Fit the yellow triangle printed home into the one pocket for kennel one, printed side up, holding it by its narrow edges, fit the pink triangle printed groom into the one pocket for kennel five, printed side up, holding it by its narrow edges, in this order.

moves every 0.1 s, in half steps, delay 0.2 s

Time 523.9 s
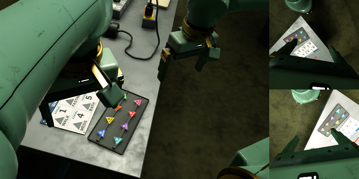C549 R541604357500600501409500459110e610556378 L484591312500600500409500459110e480525239

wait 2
L493500497503496499500
L481504493506490496500
R501498498 L472508489507486494500e482532472
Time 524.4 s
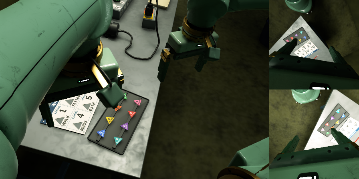C549 R541604357500600501409500459110e610556378 L483591312500600501409500459110e480526239

L465514486509482491500e476546467
L458524485512476488500e470562460
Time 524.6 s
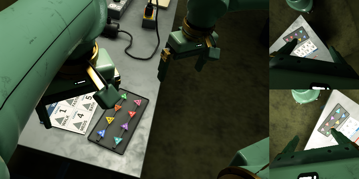C549 R541604357500600501409500459110e610556378 L480592310502600504412504454110e478529236

L458536487513474486500e466578460
L460548490510476483500e463590470
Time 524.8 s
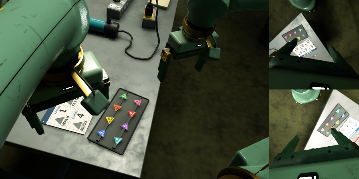C549 R541604357500600501409500459110e610556378 L475594309506599509416510446110e475536231

L467562500509478480500e460602481
R500500500 L481574513508480479500e459612494
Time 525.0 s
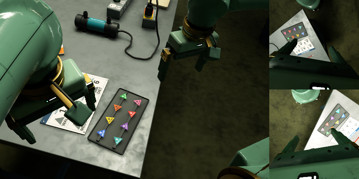C549 R541604357500600501409500459110e610556378 L472598307510599513421516441110e471546227

L497582530504484478500e457616515
L514586544500492480500e459612540
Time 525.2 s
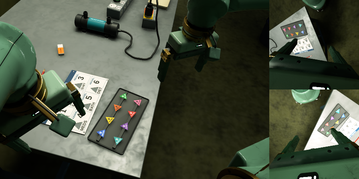C549 R541604357500600501409500459110e610556378 L468605308517597518428525435110e466558226

L531586561497500483500
L547580573494506489500e465592583
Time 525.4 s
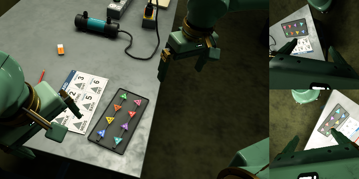C549 R541604357500600501409500459110e610556378 L469617313527594520435533431110e462570230

L557572580494510495500e475576601
L564556585494516504500e482554618
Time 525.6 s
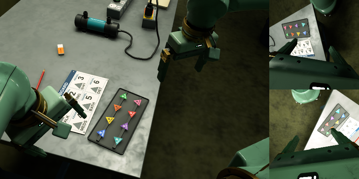C549 R541604357500600501409500459110e610556378 L472625318531593518436535432110e458581239

L568548581490520511500e490532621
L564536574491520518500e497514618
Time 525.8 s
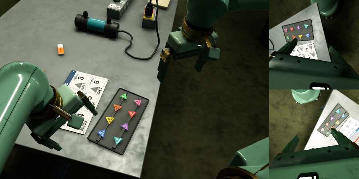C549 R541604357500600501409500459110e610556378 L481634330533594512432532435110e456587252

L554526568494520522500e505498611
L543516558497518525500e512488601
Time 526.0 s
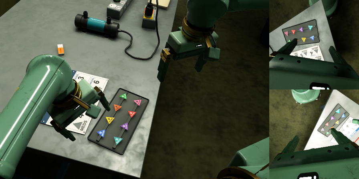C549 R541605357500600501409500459110e610556378 L488638338528596506425526439110e456589265

L534510549498516528500e515478586
L526506539499514526500e516472574
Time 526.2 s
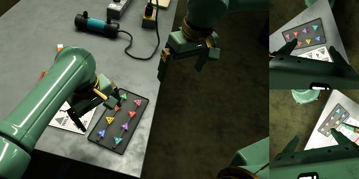C549 R541604357500600501409500459110e610556378 L493640345520598502419517445110e457588276

L516500532501510522500e517476559
L509498522500508518500e514480542
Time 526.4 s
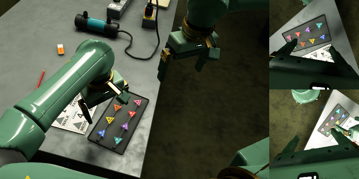C549 R541604357500600501409500459110e610556378 L495641348512599500415510448110e459585285

L507498514501506512500e507484523
L504498506502502505500
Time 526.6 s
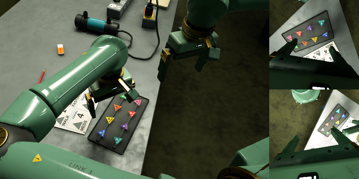C549 R541604357500600501409500459110e610556378 L497641352504600500413503451110e460582289

hold
L501498498500500500500
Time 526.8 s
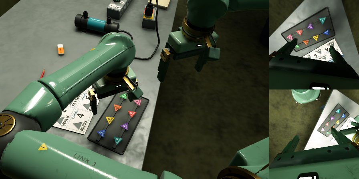C549 R541605357500600501409500459110e610556378 L497641353500600500412500453110e461581291

hold
hold
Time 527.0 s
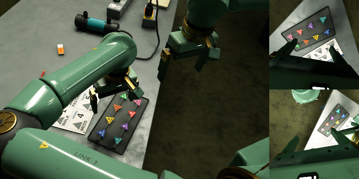C549 R541604357500600501409500459110e610556378 L497641353500600500412500453110e461581291

hold
R519498507 L501508498500500500460
R541498517 L499516497500500500460
R566500529 L500526496500500500460
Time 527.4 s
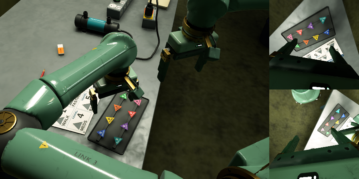C549 R542604358500600501409500459110e612556379 L497642353500600500412500453089e461582291

R582500536 L500536496500500500472
R590498540 L500540496
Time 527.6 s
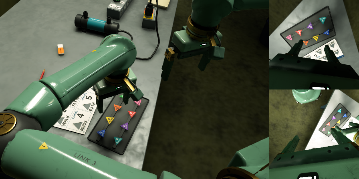C549 R547604360500600501409500459110e619556382 L497644353500600500412500453070e461583290

R590498538 L498536495
R590500538 L499528497
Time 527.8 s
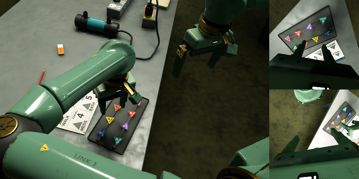C549 R559604365499600501409500459110e629556384 L497649352500600500412500453042e461586290

R587500536 L501520498
R571498531e573508504 L500514500
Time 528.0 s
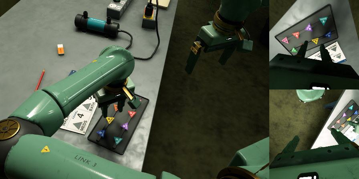C549 R566604369499600501409499459110e639556386 L497652352500600500412500453042e461588290

R552498522 L501510498
R526500510 L499506497
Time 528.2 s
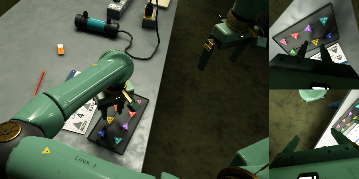C549 R575604373499600501409499459110e648557386 L497654352500600500412500453042e461588290

L500504500
hold
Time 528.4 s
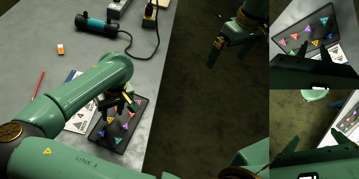C549 R579604375499600501409500459110e651557386 L497655351500600500412500453042e461589290

hold
R503498499 L501498498
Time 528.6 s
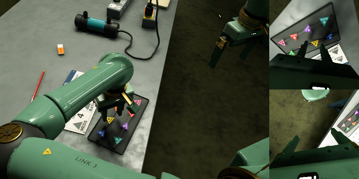C549 R580604375500600501409500459110e651557386 L497656352500600500412500453042e461589290

hold
hold
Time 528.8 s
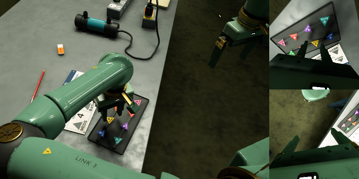C549 R580604375500600501409500459110e651557386 L497656352500600500412500453042e461589290

hold
L500508500500500500490
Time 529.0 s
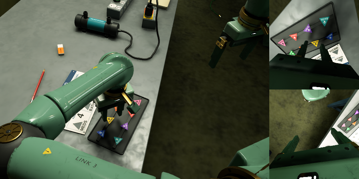C549 R580604375500600501409500459110e651557386 L497656352500600500412500453042e461589290

L498516499
L499518497
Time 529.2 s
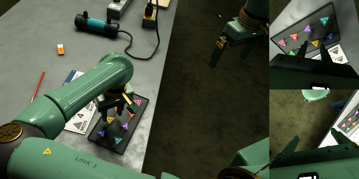C549 R580604375500600501409500459110e651557386 L496656352500600500412500453033e461589290

L501516498
L501514498
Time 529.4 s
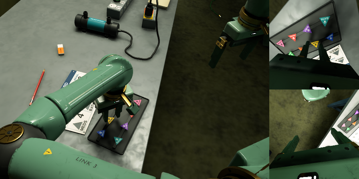C549 R580604375500600501409500459110e651557386 L496658351500600500412500453032e461590290

L500510500
L500506500
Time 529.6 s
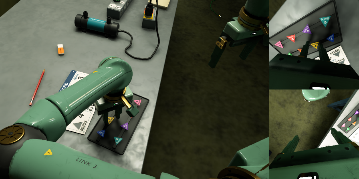C549 R580604375500600501409500459110e651557386 L496660351500600500412500453032e462591290

hold
R500500500
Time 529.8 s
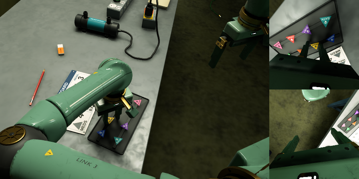C549 R580604375500600501409500459110e651557386 L496661351500600500412500453032e462592290

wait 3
L500500500501500498497
hold
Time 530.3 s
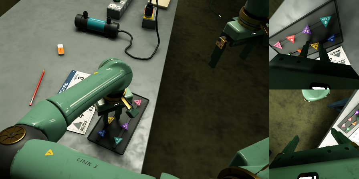C549 R580604375500600501409500459110e651557386 L496661351500600500412500453032e462592290

L501500498500500500497
hold
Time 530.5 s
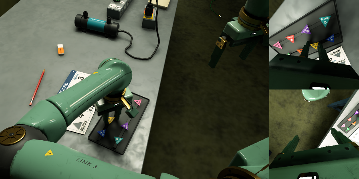C549 R580604375500600501409500459110e651557386 L496661351500600500412500453029e462592290

L501500498500500500497
L500500500
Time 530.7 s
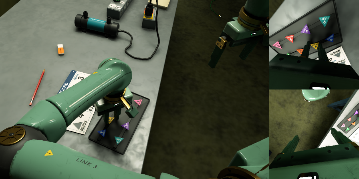C549 R580604375500600501409500459110e651557386 L496661351500600500412500453025e462592290

L500500500
hold
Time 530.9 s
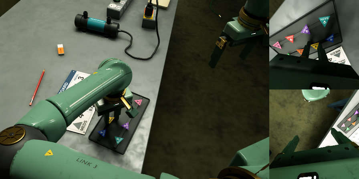C549 R580604375500600501409500459110e651557386 L496661351500600500412500453025e462592290

hold
L496488498500496500496
L489476499500494500509
L468466498500490500500
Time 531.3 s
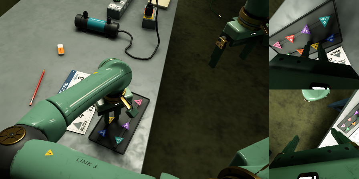C549 R580604375500600501409500459110e651557386 L496660351500600500412500453025e461591290

L443464495500486500500
L421474494500482500500
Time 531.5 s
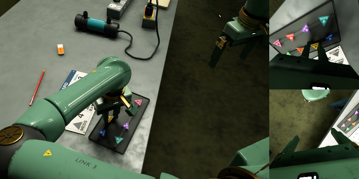C549 R580604375500600501409500459110e651557386 L493656351500600500414500449026e461589288

L408484494500480500500
L403494494500480500500
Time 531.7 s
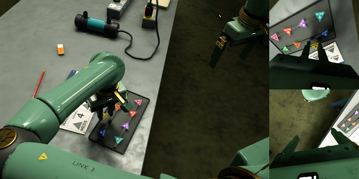C549 R580604375500600501409500459110e651557386 L485653351501600500418500443026e459587284

L405502495499480502500
L414510495501482503500
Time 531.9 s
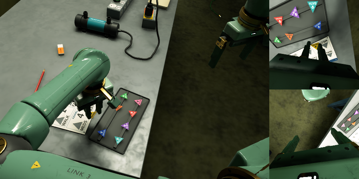C549 R580604375500600501409500459110e651557386 L476652350501600500421501439026e458587281

L427516495502484501500
L449518496502488501500
